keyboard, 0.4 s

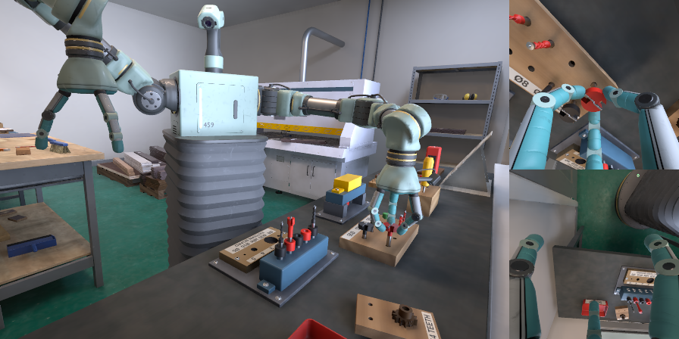R -308 73 531, 0 100 0, 90 0 44, 142, tips 0 -82 147, 71 41 147, -71 41 147. L 335 264 612, 1 100 0, 58 -1 -81, 29, tips 0 22 146, 20 -11 146, -19 -11 146. Base. Camera 345, 1 22 98, 100 -3 0

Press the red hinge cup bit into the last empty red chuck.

L> a32 r75 s7 q4 x15
